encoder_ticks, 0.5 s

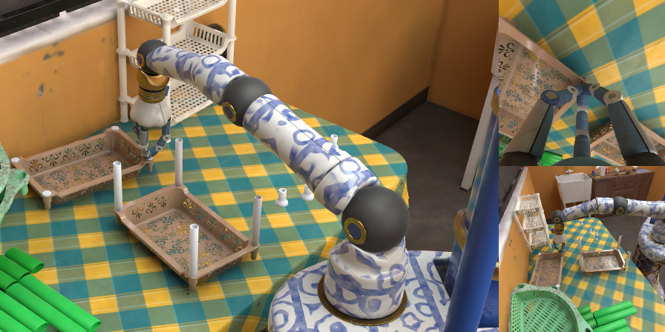R joints 54 71 -10 33 11 71 170, 431 -565 71, 6 -7 -100, -64 77 -9, 0, tips 0 -7 147, 6 4 148, -7 4 147. Torso joints 464. Camera 444 1074 1119, -13 -82 -55, -99 11 6
2664,2859,1935,2421,2168,2857,3986,0,0,-7,147,6,4,148,-7,4,147,464

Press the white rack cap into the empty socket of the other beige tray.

2642,2686,1924,2631,2166,2823,3970,71,0,-43,147,38,23,147,-39,23,146,464
